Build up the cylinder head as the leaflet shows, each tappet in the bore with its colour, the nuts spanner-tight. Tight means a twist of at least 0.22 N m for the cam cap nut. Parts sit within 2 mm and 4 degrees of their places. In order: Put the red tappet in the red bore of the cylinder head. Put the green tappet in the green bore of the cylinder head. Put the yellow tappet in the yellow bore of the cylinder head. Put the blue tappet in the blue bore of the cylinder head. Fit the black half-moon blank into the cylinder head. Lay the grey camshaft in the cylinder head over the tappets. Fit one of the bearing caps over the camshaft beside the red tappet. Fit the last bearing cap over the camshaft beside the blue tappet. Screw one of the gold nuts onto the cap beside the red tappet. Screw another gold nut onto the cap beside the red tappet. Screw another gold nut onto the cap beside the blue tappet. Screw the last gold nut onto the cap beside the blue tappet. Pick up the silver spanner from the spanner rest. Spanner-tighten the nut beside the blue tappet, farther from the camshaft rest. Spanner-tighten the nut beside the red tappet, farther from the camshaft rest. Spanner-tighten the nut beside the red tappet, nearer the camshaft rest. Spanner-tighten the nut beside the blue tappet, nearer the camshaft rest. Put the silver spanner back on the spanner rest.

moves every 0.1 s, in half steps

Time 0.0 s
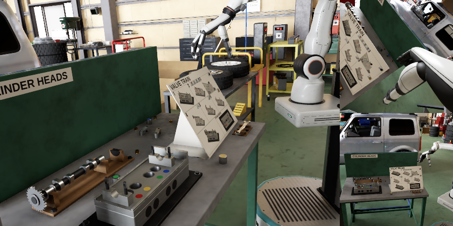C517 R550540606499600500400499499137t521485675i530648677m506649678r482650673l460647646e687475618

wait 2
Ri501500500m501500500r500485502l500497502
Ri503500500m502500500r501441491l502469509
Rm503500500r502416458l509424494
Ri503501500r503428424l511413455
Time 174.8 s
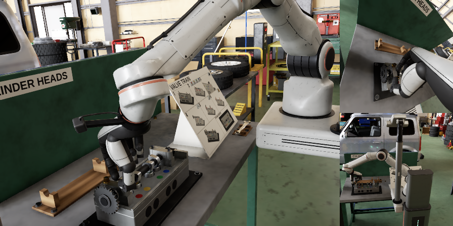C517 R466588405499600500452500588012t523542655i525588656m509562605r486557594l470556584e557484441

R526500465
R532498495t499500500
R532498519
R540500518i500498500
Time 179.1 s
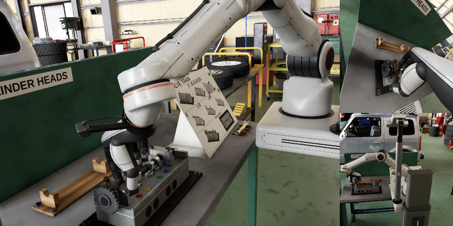C517 R470588401499600501453499588009t525546654i525590658m509562605r486557594l470556584e559484440

R524500513t499499500i500498499
R524500515
R507498525i500497498
R487498534i500497498
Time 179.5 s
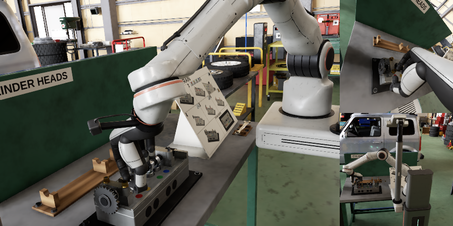C517 R473588404499600501453499588009t524545654i525588657m509562605r486557594l470556584e561480442

R477498525i500499499
R480498505i500500501
R480498492
R481500488t503503499
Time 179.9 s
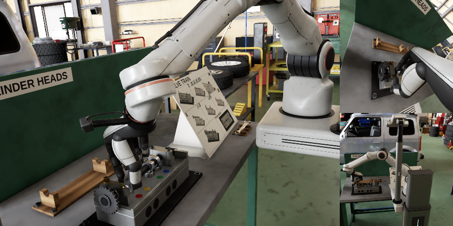C517 R469588406500600500453500588012t522542655i525588656m509562605r486557594l470556584e559482442

R497502478t503504499
R517502469t502504499
R524498479t501501500
R523496500t500500501
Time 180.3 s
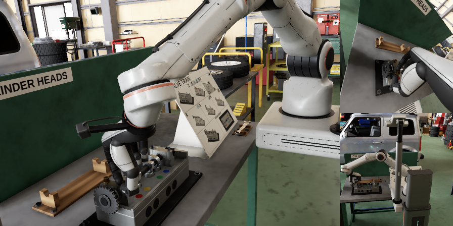C517 R469589401500600501453499588009t525546654i525589657m509562605r486557594l470556584e559484440

R525498512i500498499
R522498514t499499500i500497498
R505500526
R487498536
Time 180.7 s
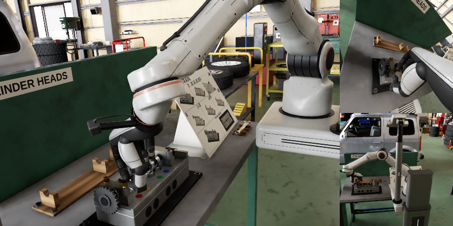C517 R473589404499600501453499588009t525545655i525588656m509562605r486557594l470556584e561480442

R479498524i500499500
R482498502
R480498492i500500501
R481500488t503503499
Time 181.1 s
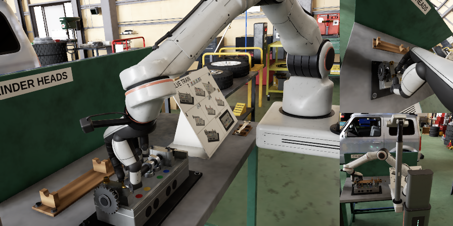C517 R469588406500600500453499588012t522542655i525588657m509562605r486557594l470556584e559481442

R496500476t504504499
R514500468t503504499
R524498479t501502500
R523498500t499500500
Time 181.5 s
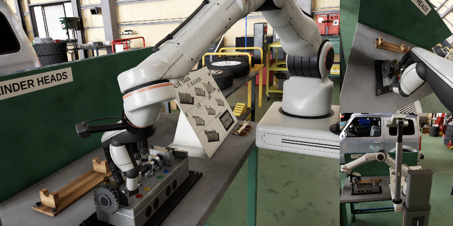C517 R470589401499600501453499588009t526546654i525590658m509562605r486557594l470556584e559484439

R524500513i500498499
R524500515i500497498
R507498525
R487496536i500497498
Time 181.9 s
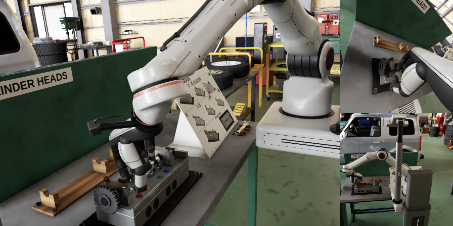C517 R473589403500600501453499588009t525546654i525589657m509562605r486557594l470556584e561480442

R479498524i500499500
R480500503
R480500492i500500501
R482500489
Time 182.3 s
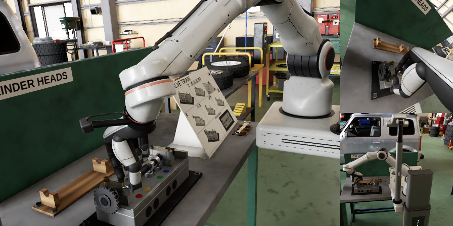C517 R469589405500600500453499588011t522543655i525588656m509562605r486557594l470556584e559482442

R497500478t503504500
R514502468
R524498479t501501500
R524498502
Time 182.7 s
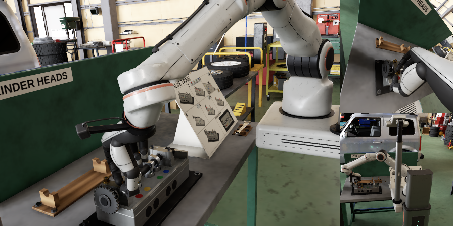C517 R470589401499600501453499588009t525546655i525590658m509562605r486557594l470556584e559484439

R525498512t500499500i500498499
R523498511
R521498512i500497498
R515498512i500497498
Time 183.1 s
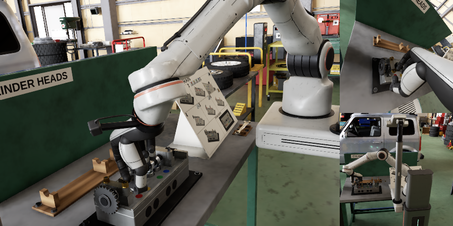C517 R474589403499600500453499588009t525545655i525589657m509562605r486557594l470556584e561480441

R508498510i500499499
hold
Ri500500501
hold
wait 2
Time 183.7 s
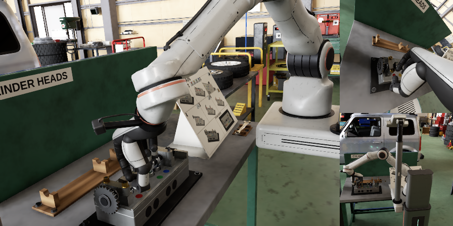C517 R475589404500600501453499588009t525545655i525588657m509562605r486557594l470556584e562479442

hold
R486498515
R473498526498500501500
R472498516
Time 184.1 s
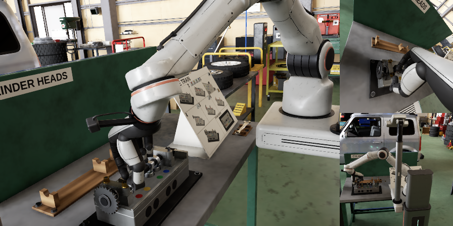C517 R472589407500600500453500588009t525545655i525588657m509562605r486557594l470556584e560479443

R477498500
R478498491
R481500488t503504499
R497500478
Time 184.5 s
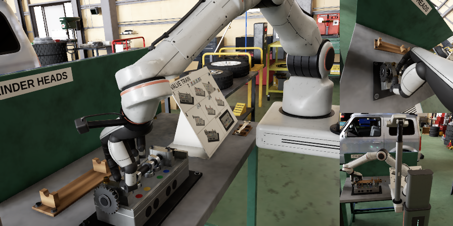C517 R467589405500600500453500588012t523543655i525588657m509562605r486557594l470556584e558482442

R515502469t502505499
R524500479t501502499
R525498500t500499500
R525498510
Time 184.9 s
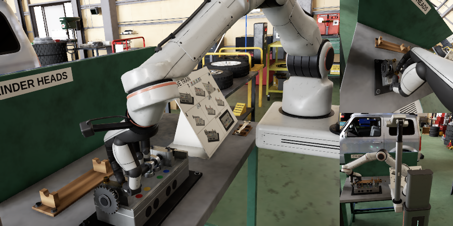C517 R471589402499600500453500588009t525546654i525590658m509562605r486557594l470556584e559483440

R524500513
R507498525i500497498
R487496536
R478498527i500499499
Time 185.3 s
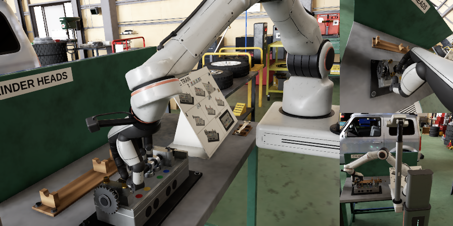C517 R471589406499600500453500588009t525545655i525588656m509562605r486557594l470556584e560479443

R480500503
R480500492t501503499i500500501
R481500488t503504499
R494500477t503505499
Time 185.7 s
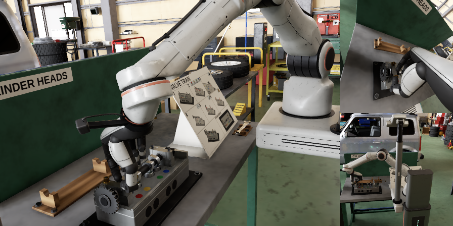C517 R467589404499600500453500588010t524544655i525588657m509562605r486557594l470556584e558482442

R514500468t502505499
R524498479t500501500
R525496500
R524498513t499499500i500498499
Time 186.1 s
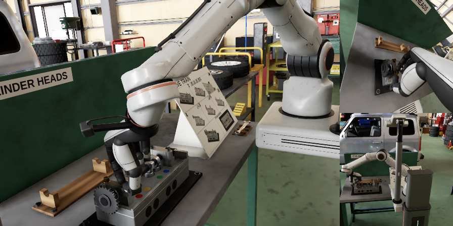C517 R470589401499600500453500588009t525546655i525590658m509562605r486557594l470556584e559483440

R525500512
R519500512t500499500i500497498
R513498512
R508498510
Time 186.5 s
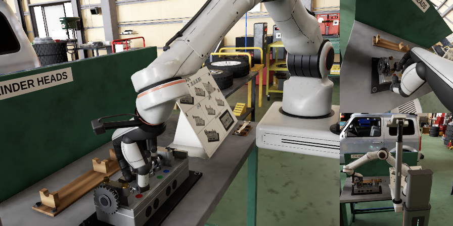C517 R474589404499600500453500588008t524545655i525588656m509562605r486557594l470556584e562479442

Ri500500501
hold
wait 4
R501482504t500498500i500502499
R500468511500502500500
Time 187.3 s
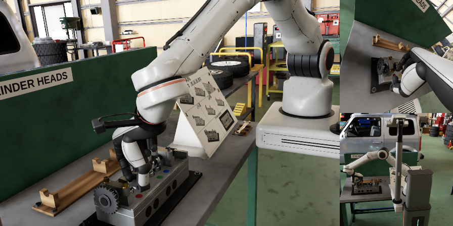C517 R475588404499600500453500588009t525545655i525588657m509562605r486557594l470556584e562478442

R497460533500504500500
R491460558502508499500
R486456587500512500500
R487458608500512500500
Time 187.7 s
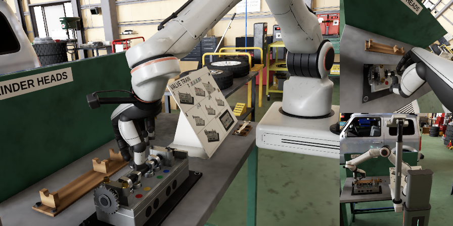C517 R472579416499600500458500591012t524543655i525590656m509562605r486557594l470556584e563472449

R488464623501512502500
R492472622503512501500
R493478625503512501500
R494484627501512502500
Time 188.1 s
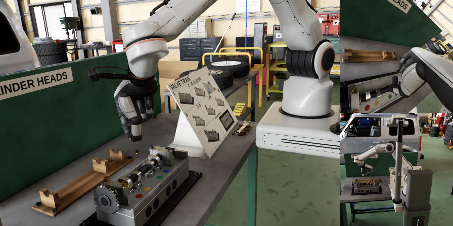C517 R470573439499600500465500594012t524543655i525590656m509562605r486557594l470556584e566463462

R495490627501512502500
R498494628501510504500
R499498625501510504500
R502502626501510504500
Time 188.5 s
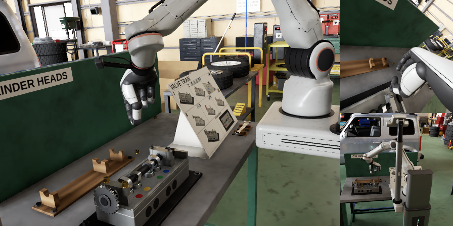C517 R469572471496600499474500596012t524543655i525590656m509562605r486557594l470556584e569458474

R502506626501510504500
R504510626502510506500
R502514628502512506500
R504516626500510506500
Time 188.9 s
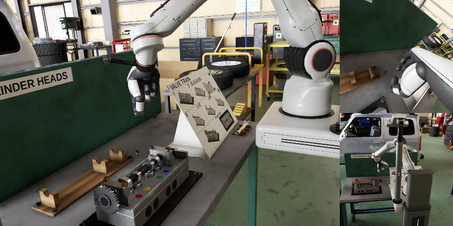C517 R468574499493600498481500598012t524543655i525590656m509562605r486557594l470556584e571456483

R505518623500510506500
R506520625502510506500
R507524623503510508500
R507528623501512508500
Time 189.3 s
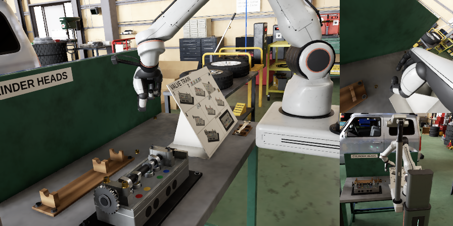C517 R469579526489599498488501599012t524543655i525590656m509562605r486557594l470556584e570456492

R507530624501512508500
R507532624501510510500
R508532620501510510500
R511536623501512510500
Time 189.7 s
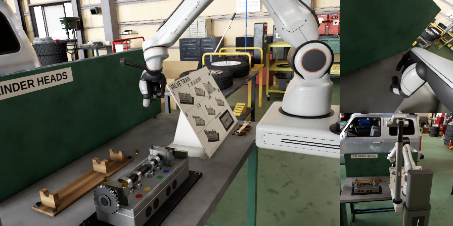C517 R470586553483599498496502600012t524543655i525590656m509562605r486557594l470556584e566459502

R511538621502514512500
R512542619500514513500
R509544618500512513500
R510544615502514512500
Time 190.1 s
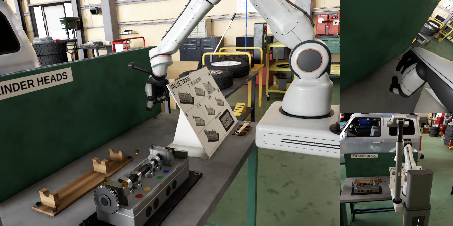C517 R472595579475597498505503600012t524543655i525590656m509562605r486557594l470556584e561465514

R511548617502516512500
R511548611503514514500
R512548600503514514500
R511544585504514511500
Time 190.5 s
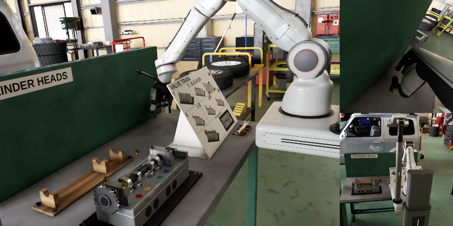C517 R474605601468595500514504599012t524543655i525590656m509562605r486557594l470556584e557475527

R507534563503512509500
R505526545503508508500
R502514523
R498504507503502501500
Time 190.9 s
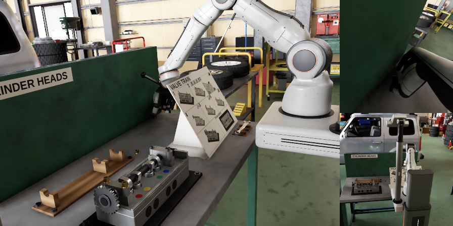C517 R475612615462593503520505598012t524543655i525590656m509562605r486557594l470556584e555481534

R497498499503502501500
hold
hold
hold
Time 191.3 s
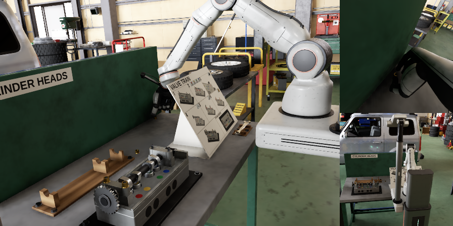C517 R475612615462592504521504598012t524543655i525590656m509562605r486557594l470556584e555481533

hold
R501498497
hold
hold
hold
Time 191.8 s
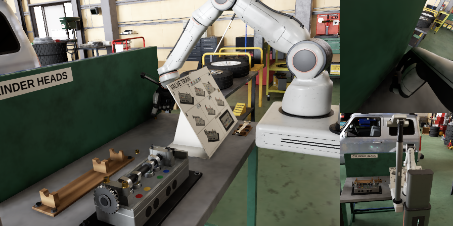C517 R474612614462592505521504598012t524543655i525590656m509562605r486557594l470556584e555481533

R504510505500504500500
R507520513500508500500
R506522511500508500500
R504518505
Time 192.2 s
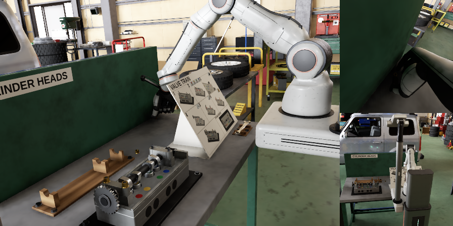C517 R475616616462592506525504597012t524543655i525590656m509562605r486557594l470556584e553484535

R502516499
R502514499
R502508499
hold
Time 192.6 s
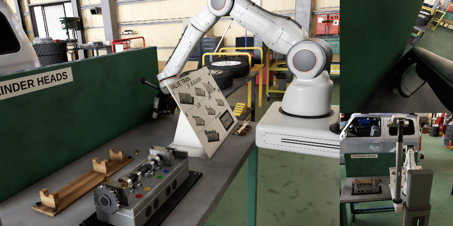C517 R475618617462592506526504597012t525543655i525590656m509562605r486557594l470556584e552485535

hold
Ri499501501
Ri499501502
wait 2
Rt500505500i500496501
hold
Ri501495500
